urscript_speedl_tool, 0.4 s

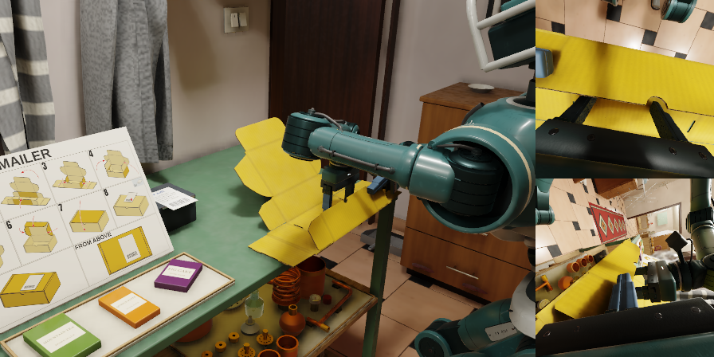R 294 540 1239, -63 23 -74, -16 -97 -17, 0. L 199 584 1206, -1 100 1, -66 0 -75, 88. Base. Camera 1359, 1 38 92, 100 -2 0

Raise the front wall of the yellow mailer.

speedl(in_tool([0.125, -0.001, -0.053, 0.03, 0.00, -0.01]), a=5) # right
rq_move(255) # right
speedl(in_tool([0.000, 0.000, 0.001, 0.00, 0.00, -0.01]), a=5) # left
rq_move(50) # left
set_base([0.000, 0.000, 0.000])
